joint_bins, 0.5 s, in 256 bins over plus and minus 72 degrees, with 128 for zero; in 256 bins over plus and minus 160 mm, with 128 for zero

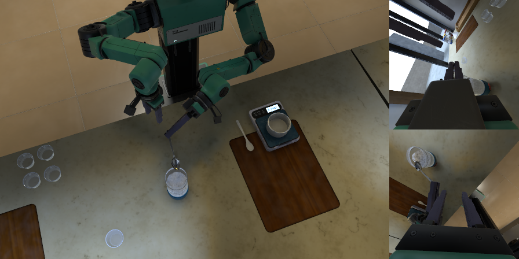R joints 129 49 -100 87 115 -110 -79, 476 -263 309, 1 0 -100, -87 -49 -1, 39. L joints 60 7 -63 95 47 -36 -46, 531 -235 252, 38 -90 -23, -56 -3 -83, 2. Torso joints 670. Camera 1028 -318 1363, -40 14 -91, 33 94 0

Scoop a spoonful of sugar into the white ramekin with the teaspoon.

128 128 128 128 128 128 128 125 130 100 129 104 91 110 161 1 128
